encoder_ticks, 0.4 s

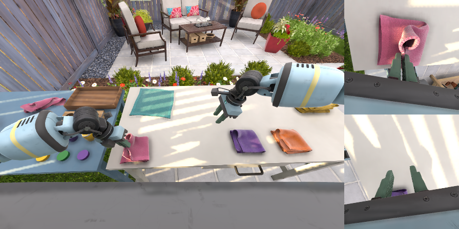R joints 120 47 -116 102 -81 59 -41, 501 -219 913, 4 21 -98, 100 1 4, 36. L joints 75 60 -74 121 -102 69 56, 386 209 855, 0 -34 -94, -1 -94 34, 5. Torso joints 453. Base. Head 0 52. Camera 161 0 1362, 62 0 -78, 0 -100 0
3417,2580,732,3204,1129,2725,1584,36,2897,2736,1210,3429,884,2829,2687,5,453,0,0,2048,2047,2634

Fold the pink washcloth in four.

3421,2581,733,3207,1129,2727,1586,36,2877,2776,1183,3391,922,2741,2597,5,452,0,0,2048,2049,2634
